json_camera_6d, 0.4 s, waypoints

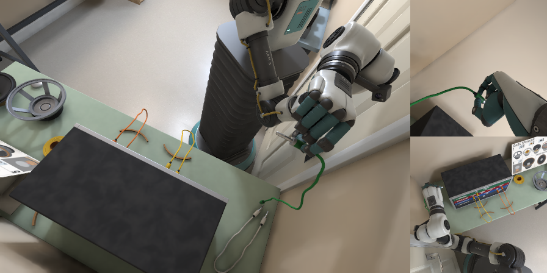R 155 23 336, -58 76 31, -11 30 -95, 1, tips 18 35 106, 19 58 108, 7 45 63, -10 43 56, -22 42 51. Base. Camera 1632, 12 -46 -88
{"arm": {"position": [0.155, 0.023, 0.336], "rotation": [0.809, 0.580, 0.094, -0.108, 0.304, -0.947], "gripper": 0.001, "thumb": [0.018, 0.035, 0.106], "index": [0.019, 0.058, 0.108], "middle": [0.007, 0.045, 0.063], "ring": [-0.010, 0.043, 0.056], "little": [-0.022, 0.042, 0.051]}, "base": [0.000, 0.000, 0.000]}

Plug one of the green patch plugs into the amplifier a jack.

{"arm": {"position": [0.155, 0.022, 0.336], "rotation": [0.809, 0.580, 0.093, -0.109, 0.303, -0.947], "gripper": 0.000, "thumb": [0.021, 0.057, 0.092], "index": [0.024, 0.036, 0.090], "middle": [0.007, 0.045, 0.063], "ring": [-0.010, 0.043, 0.056], "little": [-0.022, 0.042, 0.050]}, "base": [0.000, 0.000, 0.000]}
